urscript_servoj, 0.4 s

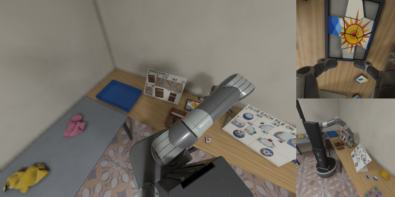R joints 82 61 14 81 -33 42 -22, 259 -627 51, 2 -8 -100, 69 -72 7, 43, tips 0 -34 158, 30 124 158, 0 32 161, -30 125 157. Torso joints 860. Base. Head -25 53. Camera 8 124 922, 55 -26 -79, -42 -91 0
servoj([1.4247, 1.0613, 0.2507, 1.4127, -0.5733, 0.7313, -0.3903])
rq_move(183)
set_thumb([0.000, -0.034, 0.158])
set_index([0.030, 0.124, 0.158])
set_middle([0.000, 0.032, 0.161])
set_ring([-0.030, 0.125, 0.157])
set_torso([0.860])
set_base([0.000, 0.000, 0.0000])
set_head([-0.4357, 0.9171])

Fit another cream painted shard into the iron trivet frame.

servoj([1.3687, 0.8446, 0.0746, 1.8391, -0.4449, 0.1730, 0.0667])
rq_move(182)
set_index([0.030, 0.125, 0.157])
set_ring([-0.030, 0.124, 0.157])
set_base([0.000, 0.000, -0.0001])
set_head([-0.4338, 0.9171])
